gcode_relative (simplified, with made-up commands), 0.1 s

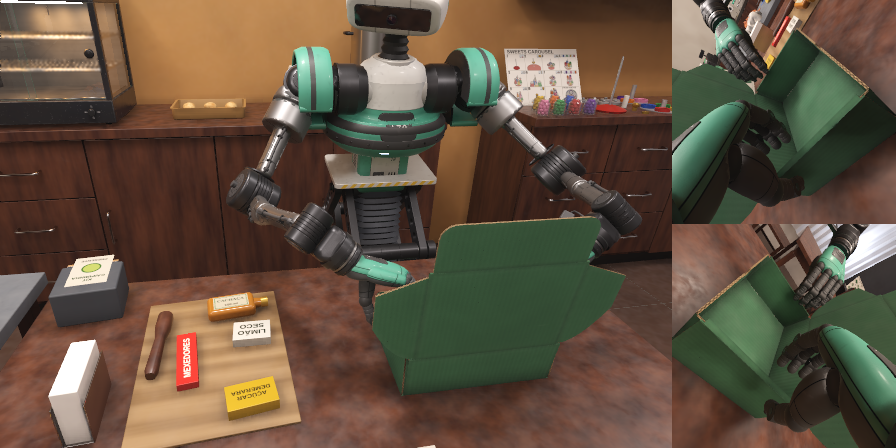R 569 -128 858, 29 20 -94, -5 98 19, 42, tips 15 18 124, 21 75 125, 4 75 125, -13 76 121, -28 78 109. L 571 134 851, 30 -19 -93, 7 98 -18, 42, tips 15 -18 125, 21 -75 125, 4 -75 125, -13 -75 122, -28 -78 109. Base. Camera 1144 -342 1331, -88 17 -44, 18 98 2

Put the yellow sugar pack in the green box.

T1 G91 G1 X-5.1 Y-13.8 Z8.7 A-0.5 B1.9 C-5.0 S52.0
T2 G91 G1 X-2.8 Y7.2 Z14.8 A-0.3 B1.7 C2.8 S42.0
